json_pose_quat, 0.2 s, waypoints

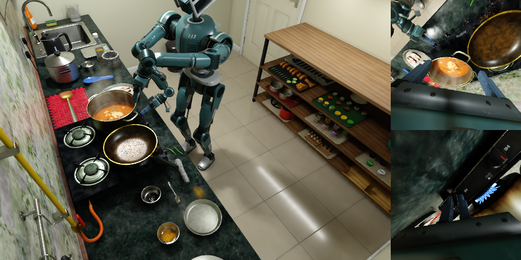R 510 12 916, 88 -24 -41, 45 70 55, 13. L 601 187 1218, 13 -28 -95, 90 44 -1, 110. Base. Camera 1127 1065 1992, -50 -48 -72, -70 72 0
{"right": {"position": [0.510, 0.012, 0.916], "rotation": [0.536, 0.371, 0.751, 0.103], "gripper": 0.013}, "left": {"position": [0.601, 0.187, 1.218], "rotation": [0.132, 0.520, 0.840, -0.087], "gripper": 0.110}, "base": [0.000, 0.000, 0.000]}

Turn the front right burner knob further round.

{"right": {"position": [0.514, 0.011, 0.919], "rotation": [0.549, 0.263, 0.793, 0.025], "gripper": 0.011}, "left": {"position": [0.601, 0.187, 1.217]}}
